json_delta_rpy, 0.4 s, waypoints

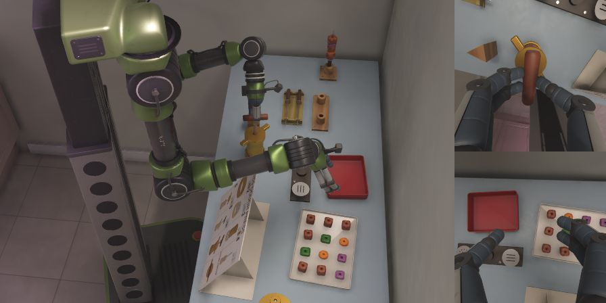R 553 -180 943, 49 -8 -87, -17 -99 0, 74, tips 0 -46 145, 12 45 147, -12 45 146. L 383 100 951, 0 1 -100, -13 -99 -1, 13, tips 0 15 143, 12 -15 146, -12 -15 145. Base. Camera 89 -1247 2409, 9 64 -76, 98 -18 -3

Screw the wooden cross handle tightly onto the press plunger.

{"right": {"position": {"x": -1.7, "y": 0.1, "z": 0.8}, "thumb": {"thumb_x": 0.0, "thumb_y": -0.1, "thumb_z": -0.3}, "index": {"index_x": 0.0, "index_y": 0.2, "index_z": 0.3}}, "left": {"position": {"x": -0.9, "y": -0.8, "z": 3.5}, "rotation": {"roll": -0.3, "pitch": 0.1, "yaw": 54.4}, "grip": 0.00, "thumb": {"thumb_x": 0.0, "thumb_y": -29.6, "thumb_z": -16.4}, "index": {"index_x": 0.0, "index_y": 24.3, "index_z": -11.3}, "middle": {"middle_x": 0.0, "middle_y": 24.0, "middle_z": -11.5}}}
